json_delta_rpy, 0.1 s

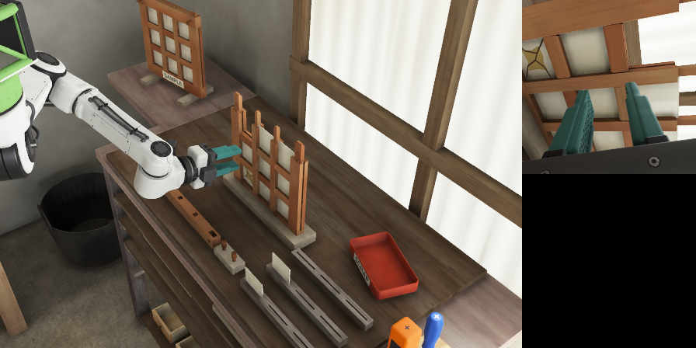R 831 -149 1044, 90 -39 -19, 18 -8 98, 36. Base. Camera -144 -819 1980, 66 40 -64, 51 -86 0

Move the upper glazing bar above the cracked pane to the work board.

{"arm": {"position": {"x": 10.9, "y": 6.4, "z": 0.7}, "rotation": {"roll": -1.3, "pitch": -2.7, "yaw": 0.1}}}
